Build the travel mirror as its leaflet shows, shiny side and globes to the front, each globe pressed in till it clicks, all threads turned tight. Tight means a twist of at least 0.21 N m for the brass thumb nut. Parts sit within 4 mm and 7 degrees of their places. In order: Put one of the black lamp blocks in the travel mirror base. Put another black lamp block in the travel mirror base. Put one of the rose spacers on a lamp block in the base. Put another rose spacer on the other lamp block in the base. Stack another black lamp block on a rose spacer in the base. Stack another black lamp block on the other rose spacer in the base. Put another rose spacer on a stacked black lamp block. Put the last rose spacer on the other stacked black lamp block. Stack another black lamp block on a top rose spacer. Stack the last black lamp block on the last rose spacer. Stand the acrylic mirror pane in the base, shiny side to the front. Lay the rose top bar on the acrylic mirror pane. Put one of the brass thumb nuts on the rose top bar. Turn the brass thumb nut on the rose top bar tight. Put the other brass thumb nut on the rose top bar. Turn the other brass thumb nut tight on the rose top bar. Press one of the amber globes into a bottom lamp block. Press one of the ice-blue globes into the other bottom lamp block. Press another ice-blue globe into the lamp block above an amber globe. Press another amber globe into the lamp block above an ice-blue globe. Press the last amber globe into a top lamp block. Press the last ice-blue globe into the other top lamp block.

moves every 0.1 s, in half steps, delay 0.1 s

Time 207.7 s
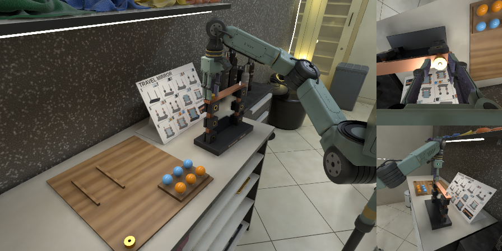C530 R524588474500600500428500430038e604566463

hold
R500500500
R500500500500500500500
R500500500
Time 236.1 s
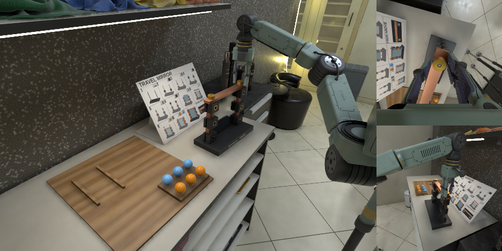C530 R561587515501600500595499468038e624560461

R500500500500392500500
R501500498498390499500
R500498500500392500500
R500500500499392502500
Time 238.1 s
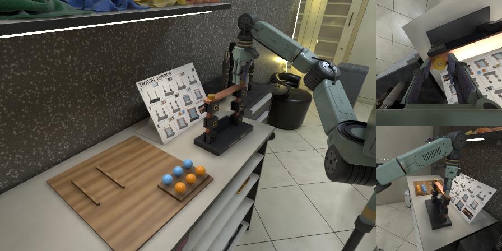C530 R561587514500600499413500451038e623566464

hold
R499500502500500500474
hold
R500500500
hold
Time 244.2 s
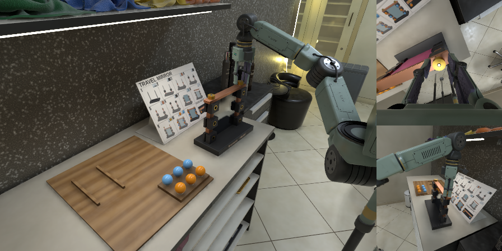C530 R561587515501600500588499548038e624562462

R500500500500390500500
R501500498498394499500
R500500500498394499500
R500502500499390502500
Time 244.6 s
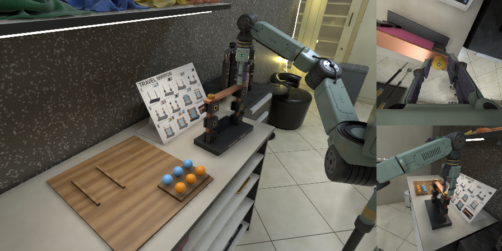C530 R561587515501600500525499597038e624565463

R500502500499392502500
R500500500500390500500
R500500500500390500500e500498500
R500500500500394500500
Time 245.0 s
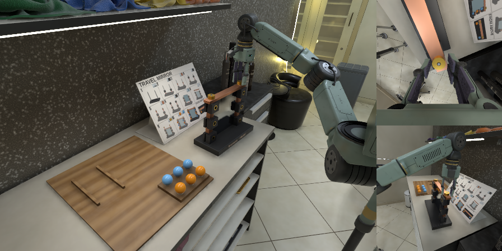C530 R561587515500600500445500584038e624567464

R500498500500392500500e501496498
R500500500500392500500
R500500500499392502500e501498498
R500500500499394502500
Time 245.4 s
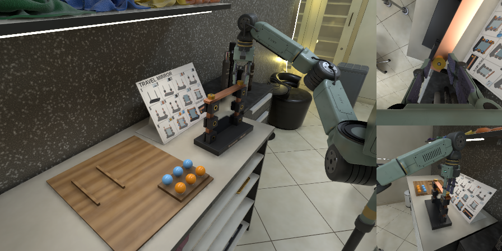C530 R561587515500600500401500517038e624566464

R502500501500402500500e498498499
R500500500500438500500
hold
hold
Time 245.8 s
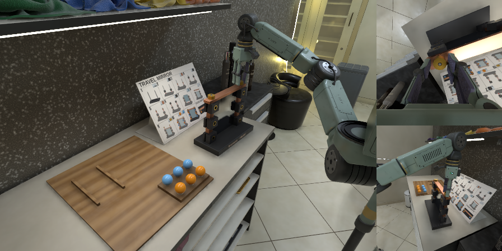C530 R561587515499600499412499452038e624566464

hold
R500500500500500500474
hold
hold
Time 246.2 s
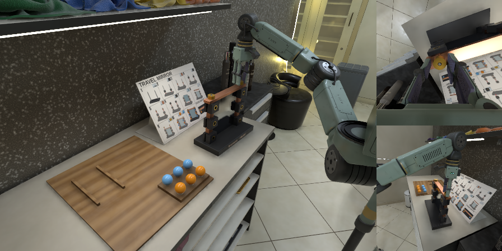C530 R561587515499600499413499451034e624566464

hold
hold
hold
hold
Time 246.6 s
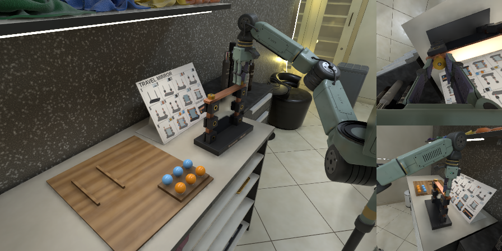C530 R561587515499600499413499451028e624566464

hold
R500500500501524498500
R501500498501568498500
R501500498500600500500
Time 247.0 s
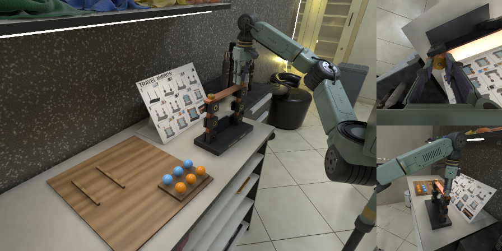C530 R561587515500600499407500463027e624566464

R501500498500608500500
R499500497500608500500
R498500499500608500500
R498500499500608500500
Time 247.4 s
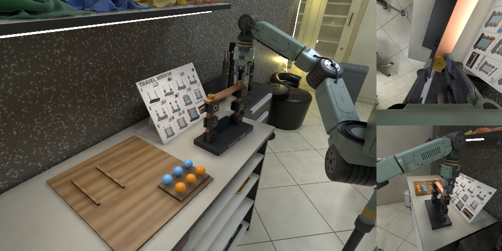C530 R561587514499600500410499543027e625564462

R498500499500608500500
R498500499501608498500
R498500499501608498500
R497500501500610500500
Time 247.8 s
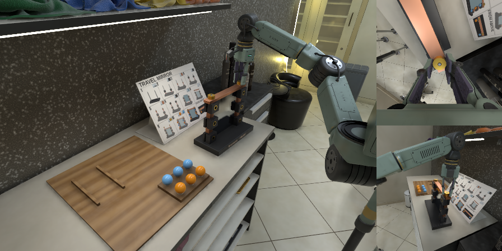C530 R561587514500600501470499595027e625561461

R499500502500610500500
R499500502500612500500
R499500502500610500500e498480488
R499500502500608500500
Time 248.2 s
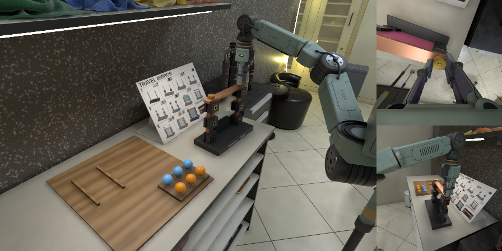C530 R561587514501600500551499586027e625558459

R499500502500610500500
R499500502500610500500e497500501
R501500503500610500500
R501500503501610498500e498500499
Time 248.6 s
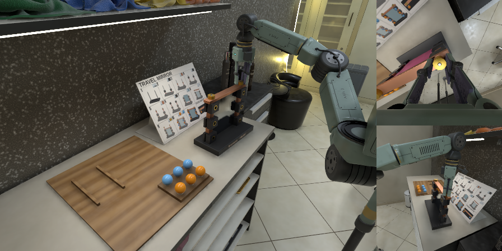C530 R561587514501600500598499521027e625555458

R501500503501608498500e497504501
R502500501501610498500
R502500501501610498500e497502501
R502500501501610498500
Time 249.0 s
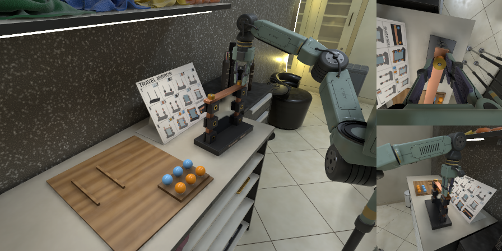C530 R561587514500600499582499443027e624555458

R502500501499610497500
R502500501499610497500e497502501
R502500501499608497500
R503500499498610499500e501496498
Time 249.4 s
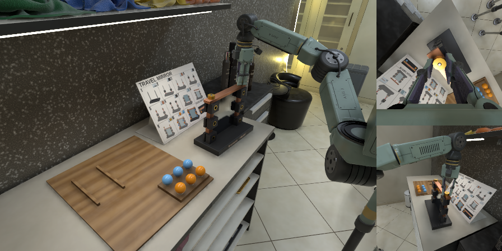C530 R561587515500600499513499401027e624555458

R503500499500608500500
R502500501498578499500
R502500501498532499500
hold
